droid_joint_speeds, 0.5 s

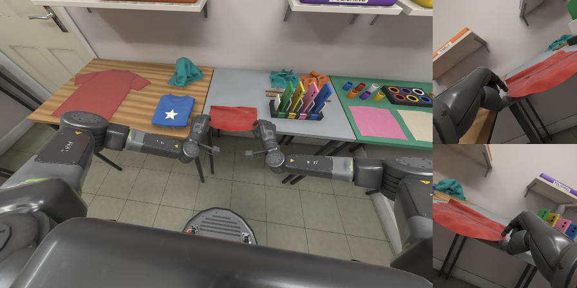R joints 66 39 -109 101 -41 -62 132, 553 -106 13, 68 27 -68, 71 0 71, 2, tips 15 34 124, 16 59 126, 7 43 74, -10 40 66, -22 39 59. L joints 71 36 -116 102 -34 -72 127, 552 115 13, 70 -14 -70, -71 0 -71, 4, tips 15 -33 124, 15 -61 125, 7 -43 74, -10 -40 66, -21 -39 60. Torso joints 261. Base. Head 8 54. Camera 97 10 556, 53 8 -85, 14 -99 -1

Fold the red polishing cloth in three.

[-0.02, 0.01, 0.00, 0.02, -0.02, -0.02, 0.00, 1.00, 0.000, 0.017, 0.001, 0.003, -0.017, -0.001, 0.000, 0.000, 0.000, 0.000, 0.000, 0.000, 0.000, 0.000, 0.000, -0.02, 0.01, 0.00, 0.02, -0.02, -0.02, 0.00, 1.00, 0.000, -0.011, 0.000, 0.000, 0.015, 0.000, 0.000, 0.000, 0.000, 0.000, 0.000, 0.000, 0.000, 0.000, 0.000, 0.000, 0.000, 0.000, 0.000, 0.00, 0.00]
